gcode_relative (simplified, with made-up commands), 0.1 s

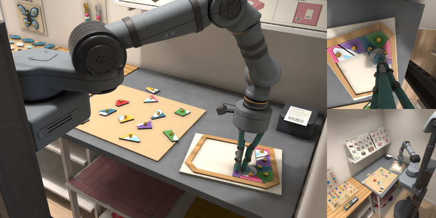R 412 -404 37, -10 3 -99, -70 -71 5, 11. Base. Camera -350 -589 666, 74 45 -50, 52 -85 1

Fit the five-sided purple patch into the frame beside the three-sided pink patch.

G91 G1 X-0.4 Y0.3 Z0.0 A0.0 B0.0 C0.0 S26.2
